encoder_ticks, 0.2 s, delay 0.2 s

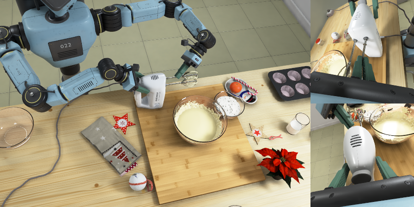R joints 80 -8 -75 89 -113 58 17, 362 281 183, 12 75 -65, 99 -17 -1, 69. L joints 104 98 -98 96 -41 77 -119, 366 445 187, 31 -74 -60, -80 13 -58, 5. Torso joints 346. Camera 1077 -53 1213, -49 27 -83, 38 92 8
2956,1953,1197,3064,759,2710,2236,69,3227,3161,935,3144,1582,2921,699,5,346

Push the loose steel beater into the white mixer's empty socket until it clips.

2956,1952,1196,3063,758,2710,2238,60,3222,3167,938,3178,1578,2899,716,0,346
